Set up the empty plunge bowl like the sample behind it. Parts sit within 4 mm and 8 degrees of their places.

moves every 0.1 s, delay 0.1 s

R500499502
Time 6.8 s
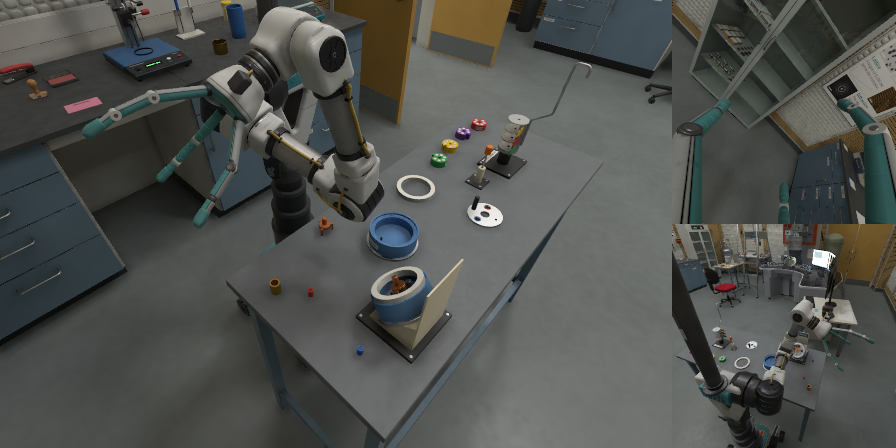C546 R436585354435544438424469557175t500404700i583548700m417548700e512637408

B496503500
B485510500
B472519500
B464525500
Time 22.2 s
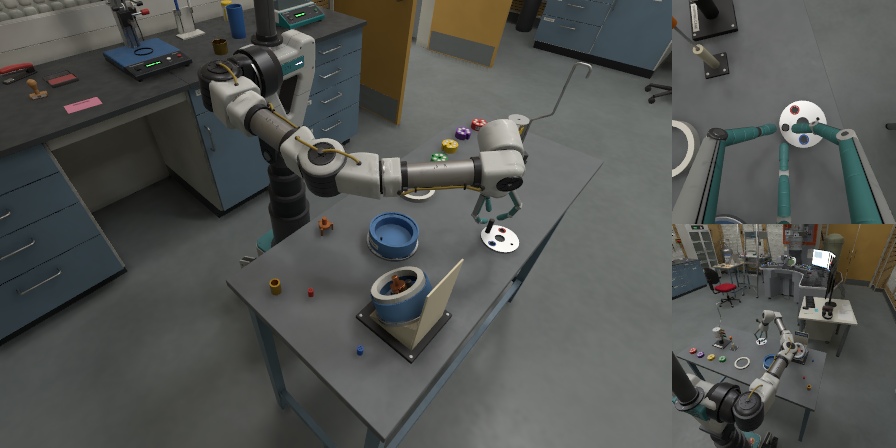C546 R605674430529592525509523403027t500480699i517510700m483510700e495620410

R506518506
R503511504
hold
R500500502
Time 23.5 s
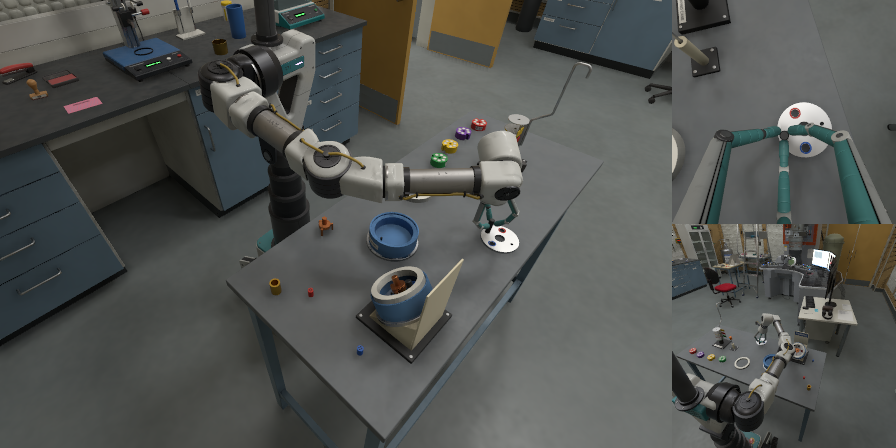C546 R607681432529593524509523403012t500489700i511506700m489507700e496623412

Rt500503499i495497498m505497498
Rt500507496i490494495m511494495
Rm511493495
R499497502t500507497m510494496
R499490502m509495497
R498480501
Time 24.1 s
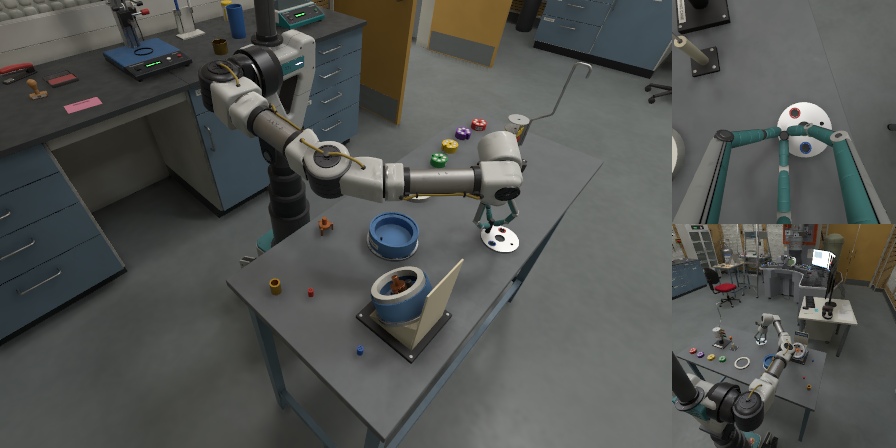C546 R607681432529593524509522403010t500489699i510506699m490506699e496623412

R493472501500505502500
R487468501500511504500
R482471501500516506500t500507498i490493496m512494496e492488491
R480477501500519507500t500508498i488492495m513494495
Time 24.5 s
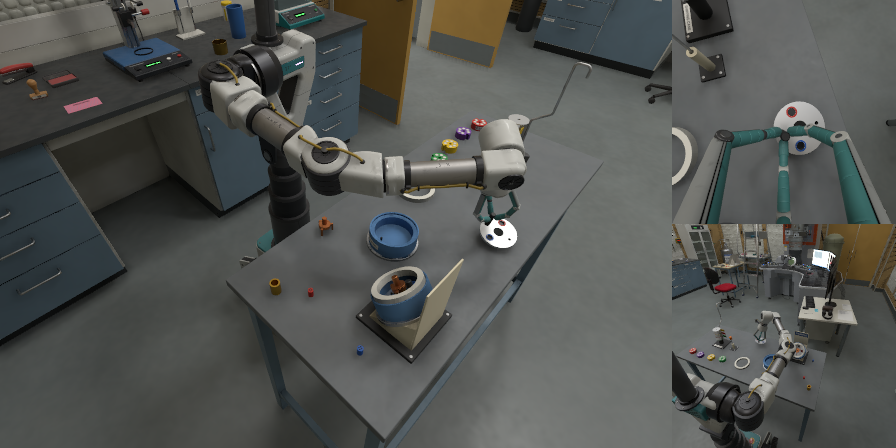C546 R605674432529593523504523403010t500490698i510506699m489506699e496619410

R481483502500521508500t500509497i487491494m515493494
R482487501500522508500
R482489502500523508500
R482490502500523507500
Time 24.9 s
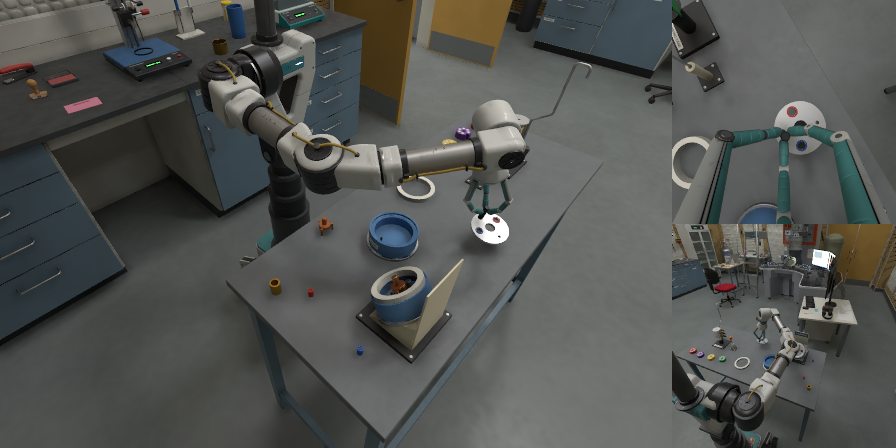C546 R598668431525595517479522405009t500490698i510506699m490506699e493615407

R481491501499523507500
R481491501499523506500
R481491502498523506500
R482491502498523506500
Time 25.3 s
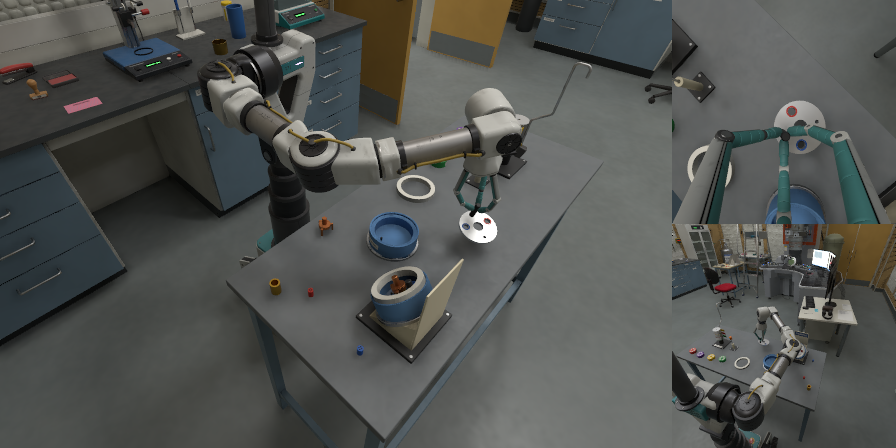C546 R592665430521597510453519414009t500491698i510506699m490506699e491612405

R481492502498523506500
R481492501498523505500
R481493501497523504500
R481493501497523504500
